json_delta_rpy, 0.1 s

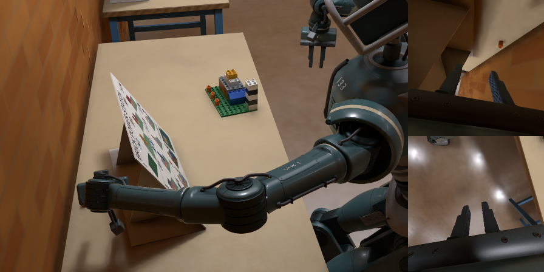R 292 -420 130, 0 0 -100, 98 21 0, 23. L 591 388 143, 46 -67 -59, 82 57 -1, 52. Base. Camera -62 1173 977, 36 -73 -58, -91 -41 -4

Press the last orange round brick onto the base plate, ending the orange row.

{"left": {"position": {"x": 19.5, "y": -7.1, "z": -9.6}, "rotation": {"roll": 0.1, "pitch": -0.1, "yaw": 3.0}, "grip": 0.40}}
